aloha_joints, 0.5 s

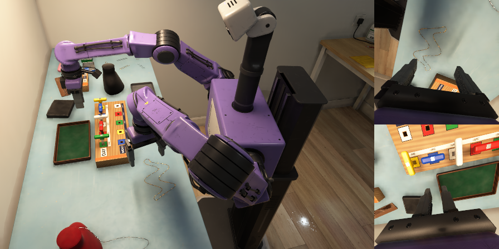R joints 135 -13 -13 59 47 -94 13, 624 -203 108, 0 0 -100, -18 98 0, 26. L joints 155 30 54 122 -16 -85 26, 352 82 114, 0 0 -100, 90 43 0, 91. Torso joints 561. Base. Camera 296 670 768, -8 -75 -66, -100 6 6
[2.700, 0.521, 0.950, 2.129, -0.272, -1.479, 0.447, 0.97, 2.354, -0.229, -0.235, 1.026, 0.821, -1.638, 0.235, 0.27, 0.561, 0.000, 0.000, 0.000]

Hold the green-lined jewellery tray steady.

[2.545, 0.547, 0.945, 2.301, -0.564, -1.290, 0.300, 0.97, 2.260, -0.226, -0.195, 1.047, 0.738, -1.471, 0.162, 0.27, 0.562, 0.000, 0.000, 0.000]
